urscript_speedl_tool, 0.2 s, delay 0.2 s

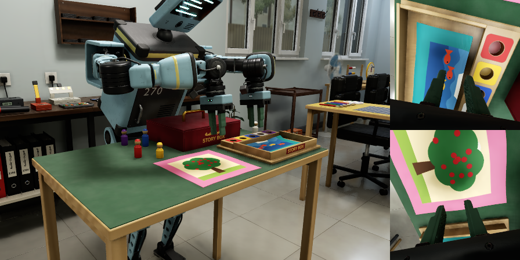R 80 242 1022, 9 99 -10, -63 14 76, 31. L 233 242 1151, 8 99 -10, -64 13 76, 31. Base. Camera 343, 0 23 97, 100 -1 0

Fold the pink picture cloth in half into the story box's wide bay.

speedl(in_tool([0.228, -0.020, 0.002, -0.16, 0.00, -0.01]), a=5) # right
rq_move(167) # right
speedl(in_tool([0.232, -0.025, 0.006, -0.20, 0.03, -0.02]), a=5) # left
rq_move(167) # left
set_base([0.000, 0.000, 0.00])
